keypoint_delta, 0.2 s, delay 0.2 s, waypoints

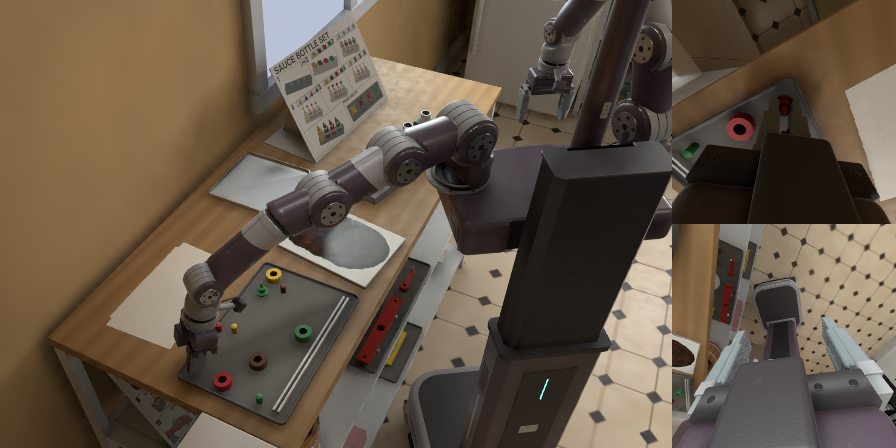R 515 903 1374, 0 100 0, 99 0 12, 94. L -287 1129 791, -20 98 -10, -45 0 89, 15. Base. Camera 1165, 0 68 73, 100 0 0

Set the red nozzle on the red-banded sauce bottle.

R501500501499500499499500499 L567439595518503499494501521 B500500500
